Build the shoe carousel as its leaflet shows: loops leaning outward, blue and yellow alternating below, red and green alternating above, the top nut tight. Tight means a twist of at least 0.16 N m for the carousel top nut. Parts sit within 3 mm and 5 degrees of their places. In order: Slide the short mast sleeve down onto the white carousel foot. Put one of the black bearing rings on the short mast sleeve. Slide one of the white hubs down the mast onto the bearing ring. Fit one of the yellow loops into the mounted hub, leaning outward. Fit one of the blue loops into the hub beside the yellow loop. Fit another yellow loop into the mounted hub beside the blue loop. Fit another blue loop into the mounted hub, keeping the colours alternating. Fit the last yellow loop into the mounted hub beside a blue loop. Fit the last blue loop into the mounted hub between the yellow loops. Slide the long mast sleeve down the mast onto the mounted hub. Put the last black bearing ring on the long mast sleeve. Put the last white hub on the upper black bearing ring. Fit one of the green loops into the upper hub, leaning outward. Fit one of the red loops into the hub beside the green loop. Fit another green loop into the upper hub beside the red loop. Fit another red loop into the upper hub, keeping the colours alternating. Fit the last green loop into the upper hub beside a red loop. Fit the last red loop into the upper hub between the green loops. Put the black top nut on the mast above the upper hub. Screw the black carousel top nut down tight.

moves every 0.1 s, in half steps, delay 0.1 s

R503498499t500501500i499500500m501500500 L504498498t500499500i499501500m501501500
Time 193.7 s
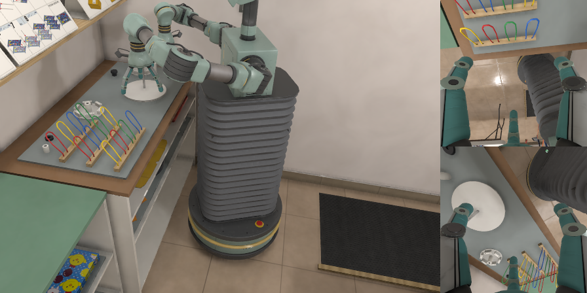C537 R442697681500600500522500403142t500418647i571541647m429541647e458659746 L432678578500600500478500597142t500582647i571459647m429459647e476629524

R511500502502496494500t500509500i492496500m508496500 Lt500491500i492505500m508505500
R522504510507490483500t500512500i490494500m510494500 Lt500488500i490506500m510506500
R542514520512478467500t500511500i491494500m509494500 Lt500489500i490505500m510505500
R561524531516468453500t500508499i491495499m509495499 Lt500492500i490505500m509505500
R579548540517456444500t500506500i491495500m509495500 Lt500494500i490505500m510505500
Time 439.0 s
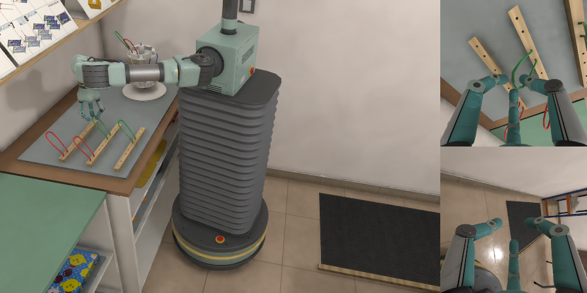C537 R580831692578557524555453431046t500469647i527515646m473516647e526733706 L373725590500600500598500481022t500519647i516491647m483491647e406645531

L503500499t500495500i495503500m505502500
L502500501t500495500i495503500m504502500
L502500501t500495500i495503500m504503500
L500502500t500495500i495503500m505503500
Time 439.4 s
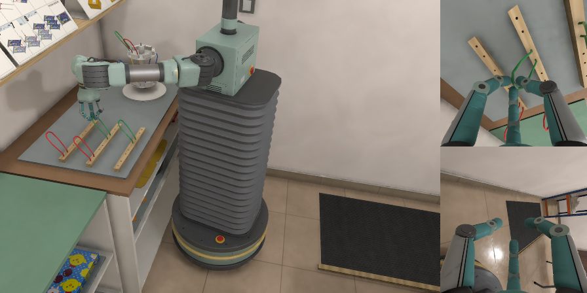C537 R580831692578557524555453431046t500469647i527515646m473516647e526733706 L373725589500600500598500481009t500512647i511494647m489493647e406645531

L503498499t500500499m505503500
L506482499t500501499i500500499m505503499
L513462499t500497499i496502498m503502498
L534442496499498502500t500492497i492504495m506504495
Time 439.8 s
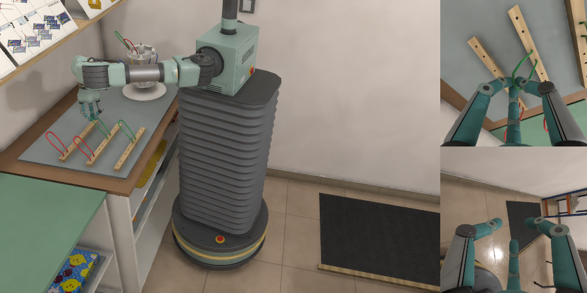C537 R580831692578557524555453431046t500469647i527515646m473516647e526733706 L373726590500600500598500481002t500511646i507496647m493496647e406646531

L554428497500494500500i491505495
L566416517500480500500
L565406543500462500500t500495498m506503497
L561400578500436500500
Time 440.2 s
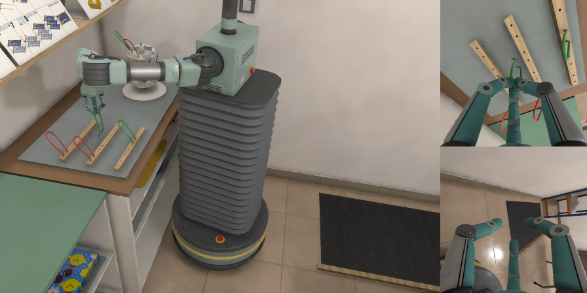C537 R580831692578557524555453431046t500469647i527515646m473516647e526733706 L380715590500600500599500486000t500508646i506497646m494497646e408639527

L558398605498414499500
L559402625498396499500
L562404631501386498500
L564406635500382500500
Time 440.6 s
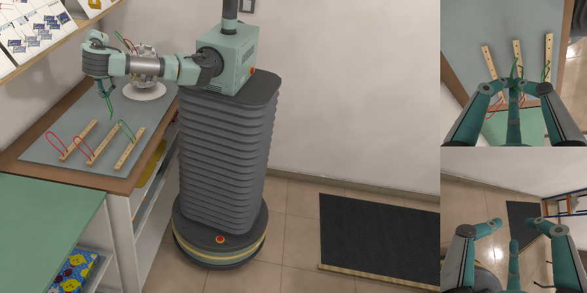C537 R580831692578557524555453431046t500469647i527515646m473516647e526733706 L387701603500600500597500522000t500508646i506497646m493497646e406633536

L564408635503380499500
L564408635500382500500
L564410635500386500500
L564408635500390500500
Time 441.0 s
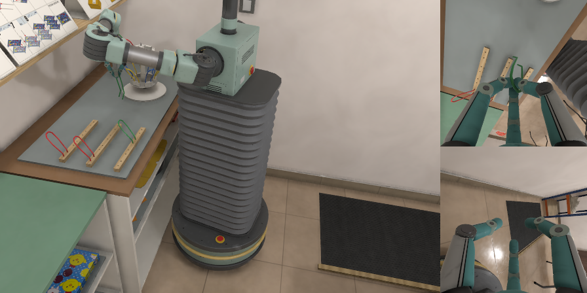C537 R580831693578557524555453431046t500469647i527515646m473516647e526733706 L397688624500600500566500575000t500508646i506497646m493496646e403627554

L566408636503394499500
L564408635502398501500
L564408635502402501500
L563410634500404500500
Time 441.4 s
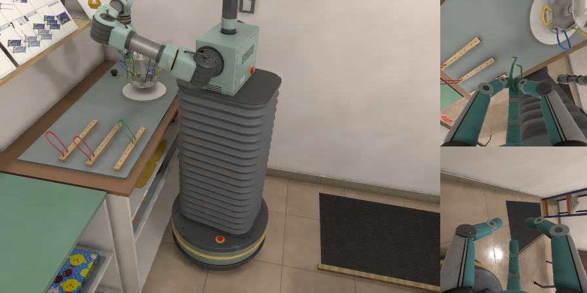C537 R580831693578557524555453431046t500469647i527515646m473516647e526733706 L407672647500600500508500600000t500508646i506497646m493496646e407618580

L562412636502408501500
L556420642502418501500
L549430644502428501500
L539448633503442499500
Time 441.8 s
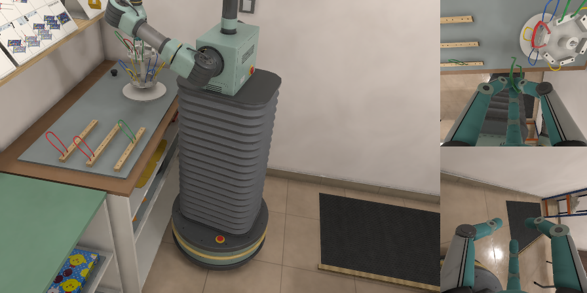C537 R580831693578557524555453431046t500469647i527515646m473516647e526733706 L415660666500600499466501594000t500508646i506497646m493497646e415612597

L527464616502456501500
L511492586502472501500
L497514560
L491532532
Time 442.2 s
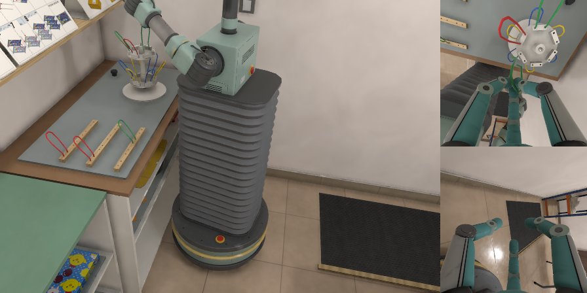C537 R580831693578557524555453431046t500469647i527515646m473516647e526733706 L420654687500600499442501581000t500508646i506497646m493497646e431611620

L492536516
L495526504
hold
hold
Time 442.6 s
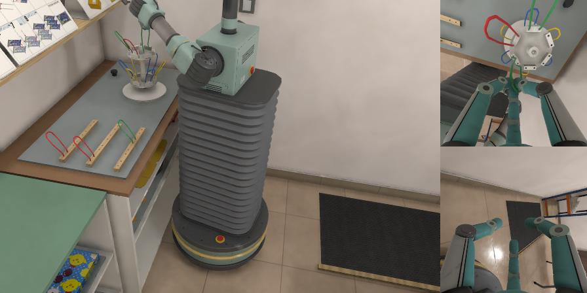C537 R580831693578557524555453431046t500469647i527515646m473516647e526733706 L419660691500600500440500580000t500508646i506497646m493497646e430614622

hold
hold
L502498497
hold
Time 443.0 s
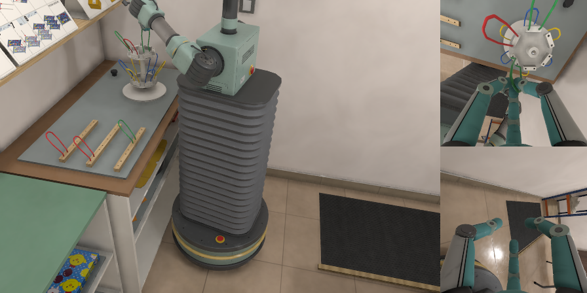C537 R580831693578557524555453431046t500469647i527515646m473516647e526733706 L419660691500600500440500580000t500508646i506497646m493497646e430614622

L502500494
hold
hold
L502498494
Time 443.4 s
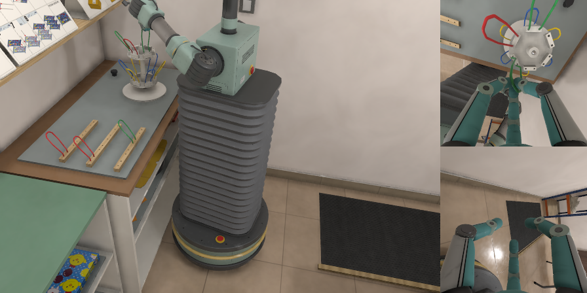C537 R580831693578557524555453431046t500469647i527515646m473516647e526733706 L419660690500600500440500580000t500508646i506497646m493497646e430614622

hold
hold
hold
hold
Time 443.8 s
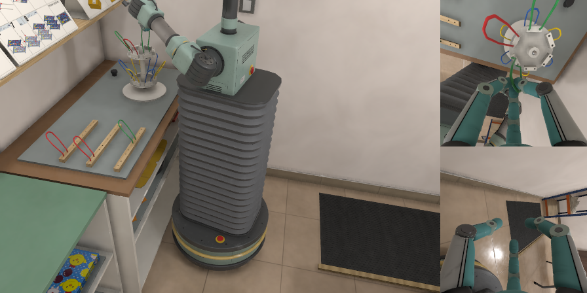C537 R580831693578557524555453431046t500469647i527515646m473516647e526733706 L419660690500600500440500580000t500508646i506497646m493497646e430614622

hold
hold
hold
hold
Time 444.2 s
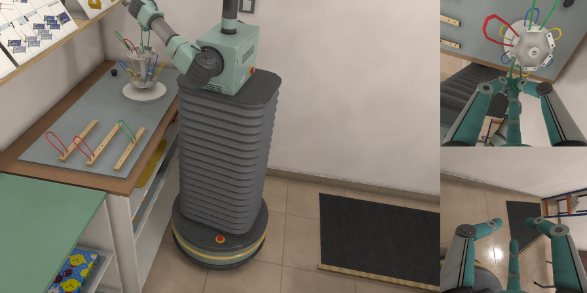C537 R580831693578557524555453431046t500469647i527515646m473516647e526733706 L419660690500600500440500580000t500508646i506497646m493497646e430614622

L502500497500498500500
L501502498
L502504501500496500500
L502506504
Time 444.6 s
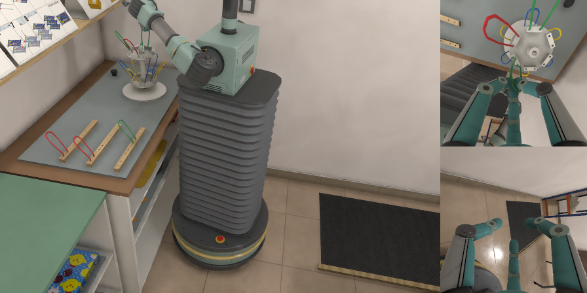C537 R580831693578557524555453431046t500469647i527515646m473516647e526733706 L419661690500600500440500580000t500508646i506497646m493497646e430614622

L503506502
L503506502500498500500
L503508499
L503510499
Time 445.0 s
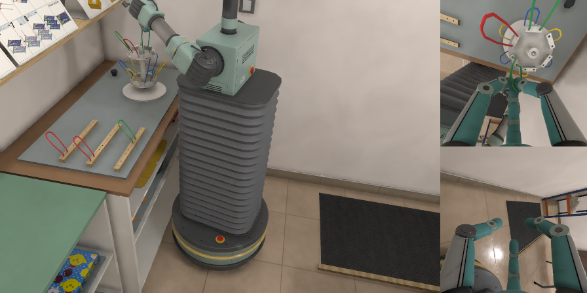C537 R580831693578557524555453431046t500469647i527515646m473516647e526733706 L419662691500600500439500579000t500508646i506497646m493497646e430615623

L502508497
hold
hold
hold
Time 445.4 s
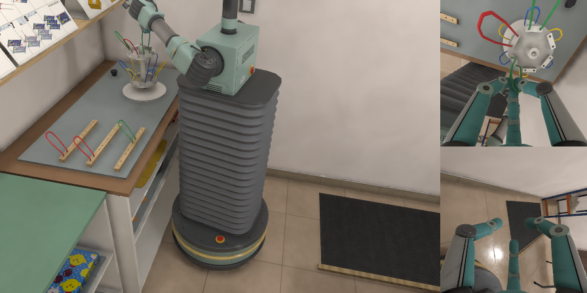C537 R580831693578557524555453431046t500469647i527515646m473516647e526733706 L419663692500600500439500579000t500508646i506497646m493497646e430616623

hold
L508502488
L513506480
L522508467
L528510454
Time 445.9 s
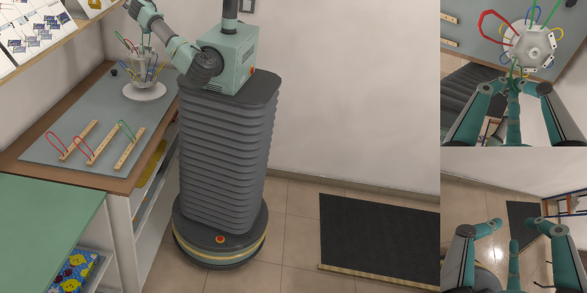C537 R580831693578557524555453431046t500469647i527515646m473516647e526733706 L420664690500600500439500579000t500508646i506497646m493497646e427616620

L532514447e455512452
L532518447i493504496
L528524456
L522526467
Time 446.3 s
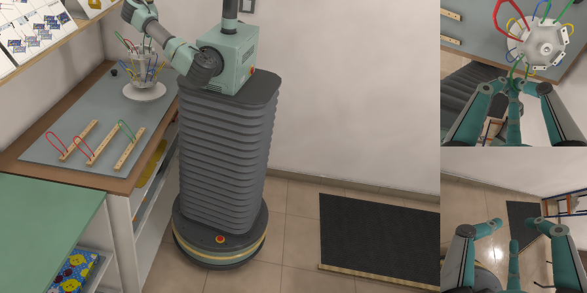C537 R580831693578557524555453431046t500469647i527515646m473516647e526733706 L424666684499600500439500579000t500508646i506497646m493497646e422617614

L515528477
L508526484500504500500
L490518482500518500500
L469508475500538500500
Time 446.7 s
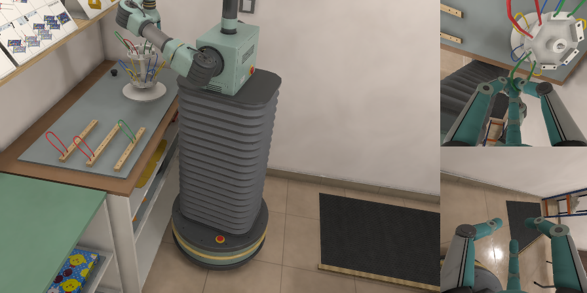C537 R580831693578557524555453431046t500469647i527515646m473516647e526733706 L426671680500600500439500579000t500508646i506497646m494497646e418620611

L443502467500562500500
L420498465500584500500
L403498470500598500500
L394496479500606500500
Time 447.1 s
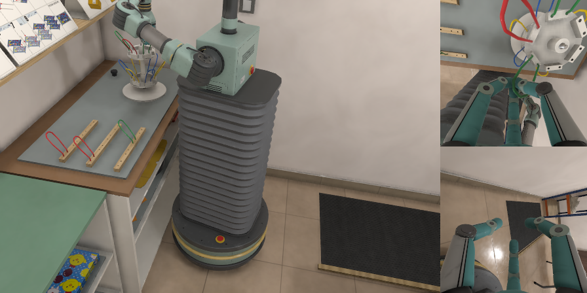C537 R580831693578557524555453431046t500469647i527515646m473516647e526733706 L418672676500600500467500595000t500507646i506497646m493497646e415619605

L391496495500610500500
L392496508500610500500
L403498520502600501500
L424498522502582501500
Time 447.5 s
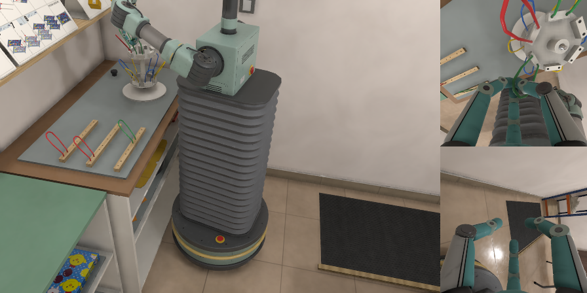C537 R580831693578557524555453431046t500469647i527515646m473516647e526733706 L401672676500600500523500597000t500507646i506497646m493497646e417619608

L468498508502536501500
L510496488501492503500
L528496480501474503500
L524496482
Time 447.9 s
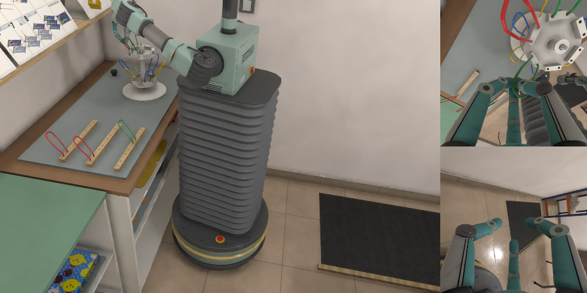C537 R580831693578557524555453431046t500469647i527515646m473516647e526733706 L395672678500600500544500590000t500507646i506497646m493497646e418620611

hold
hold
L504498498
hold
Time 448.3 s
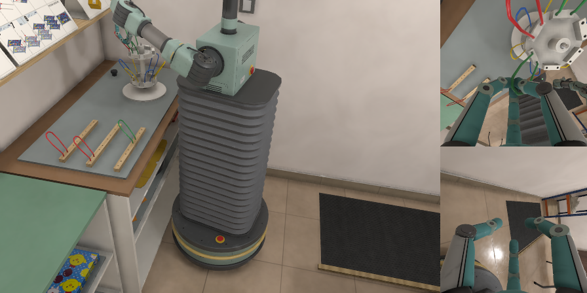C537 R580831693578557524555453431046t500469647i527515646m473516647e526733706 L397672676499600500535500594000t500508646i506497646m493497646e417619608

hold
hold
Lt500498499i496502498m503502498
hold
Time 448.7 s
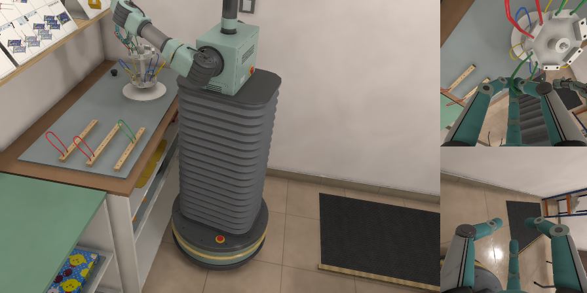C537 R580831693578557524555453431046t500469647i527515646m473516647e526733706 L398672676499600500535500594000t500508646i506497647m493496646e417619608

Lt500499499i497502498m502501498
Lt500504499i503498499m497498499
Lt500509500i509495500m492495500
Lt500511501i511494501m490494501
Lt500508501
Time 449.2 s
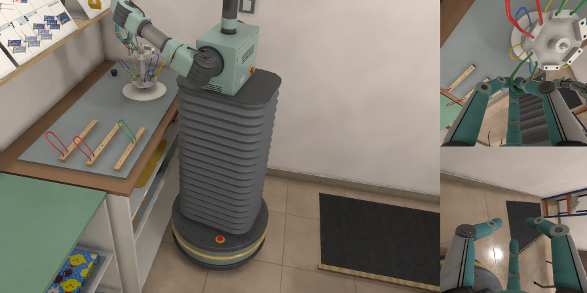C537 R580831693578557524555453431046t500469647i527515646m473516647e526733706 L398672676499600500535500594006t500512646i509495646m490495645e417619608

hold
hold
hold
L501486496
L502462494i500500499
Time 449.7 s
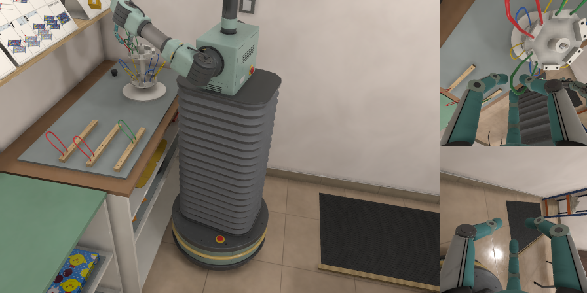C537 R580831693578557524555453431046t500469647i527515646m473516647e526733706 L398672676499600500535500594024t500520647i517490647m483490647e417619608

L498442477501502503500
L493430448503506507500
L485446414502512508500
L477476382500522512500e460478383
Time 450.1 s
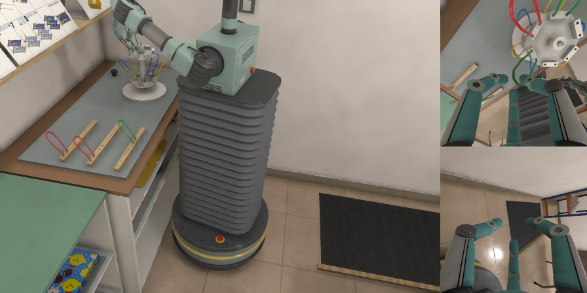C537 R580831693578557524555453431046t500469647i527515646m473516647e526733706 L397664672497600501536500593024t500520647i517490646m482490647e417613602

L469510360495530511500e452498366
L467536347491536511500
L466550339489538510500
L467558335487540508500
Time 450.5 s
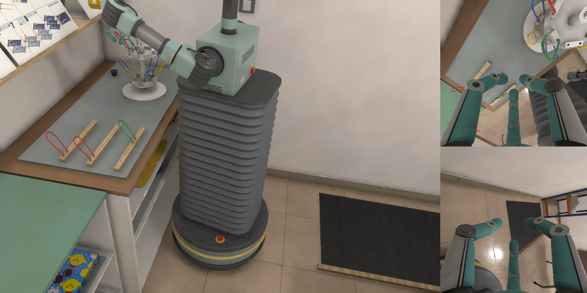C537 R580831693578557524555453431046t500469647i527515646m473516647e526733706 L392664655492600500548504588024t500520647i517490646m482490647e411612586

L468560333487542508500
L466562332487544506500
L465562334488548504500
L465564334491550503500
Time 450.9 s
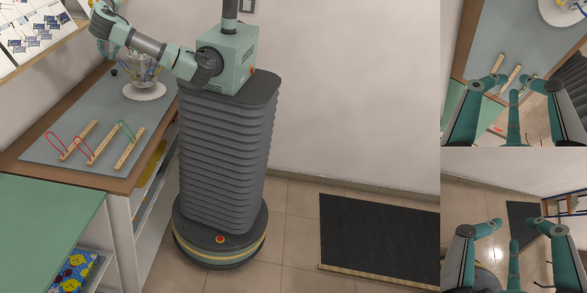C537 R580831693578557524555453431046t500469647i527515646m473516647e526733706 L387674630487599496565512575024t500520647i517490646m482490647e407615563

L467566335493552500500
L467566335494554498500
L467568335495556497500
L466568337497558498500
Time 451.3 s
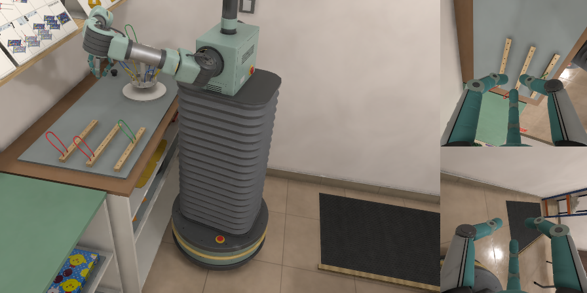C537 R580831692578557524555453431046t500469647i527515646m473516647e526733706 L381684605485599496583515554024t500520647i517490646m482490647e408621540

L466570337497560498500
L466572339498562499500
L466574339497564501500
L468574341496564502500
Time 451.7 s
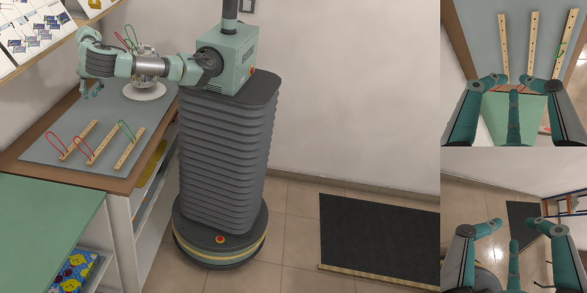C537 R580831692578557524555453431046t500469647i527515646m473516647e526733706 L374696577485599500597515521024t500520647i517490646m482490647e418632513

L470574352495562504500
L474570371494554506500
L479566405497542505500
L483562441498526503500
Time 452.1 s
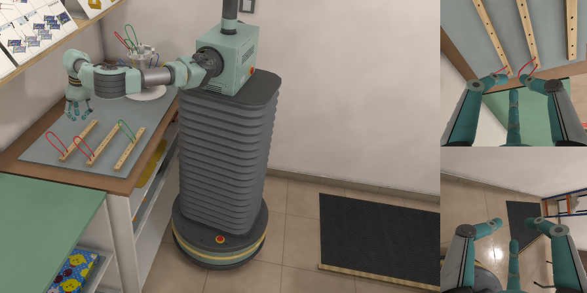C537 R580831692578557524555453431046t500469647i527515646m473516647e526733706 L369707557484599503598516493024t500520647i517490646m482490647e425638503

L489550473499514502500
L494532491
hold
hold
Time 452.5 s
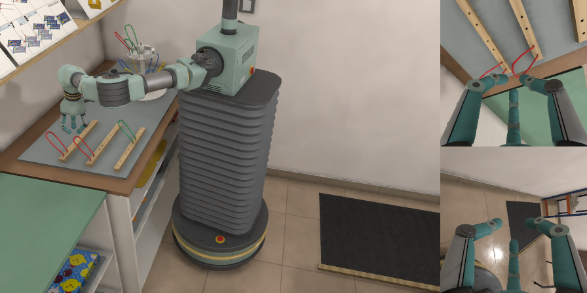C537 R580831692578557524555453431046t500469647i527515646m473516647e526733706 L367716550483599504597517482024t500520647i517490646m482490647e427643500

hold
hold
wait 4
L504494505
hold
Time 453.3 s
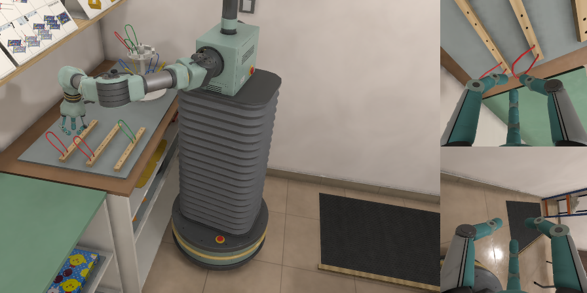C537 R580831692578557524555453431046t500469647i527515646m473516647e526733706 L367716550483599504597517482024t500520647i517490646m482490647e426643500

hold
hold
hold
L499516502
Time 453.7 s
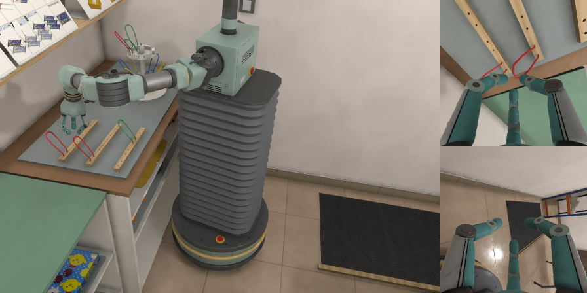C537 R580831692578557524555453431046t500469647i527515646m473516647e526733706 L367716550483598504597517482024t500520647i517490646m482490647e426643500

L495534504
L493548503499498502500
L492546502
L494532501
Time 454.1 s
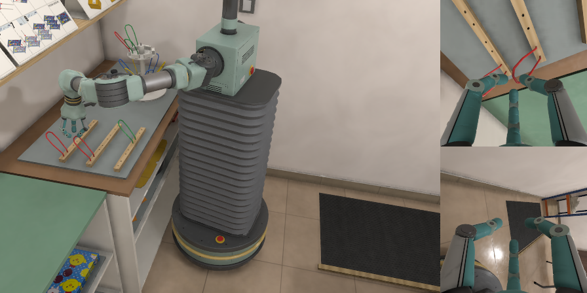C537 R580831692578557524555453431046t500469647i527515646m473516647e526733706 L366721550483598503597517482024t500520647i517490646m482490647e425644501

hold
hold
hold
hold
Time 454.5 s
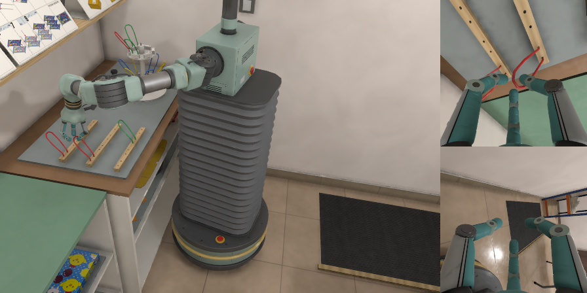C537 R580831692578557524555453431046t500469647i527515646m473516647e526733706 L365725550482598503597518482024t500520647i517490646m482490647e424646502

L502498501t500496500i497501500m504502500
L502500501t500495500i496502500
Lt500495500m505502500
L502500501t500495500i496502500m505503500
L502500501t500495500i496502500m505503500
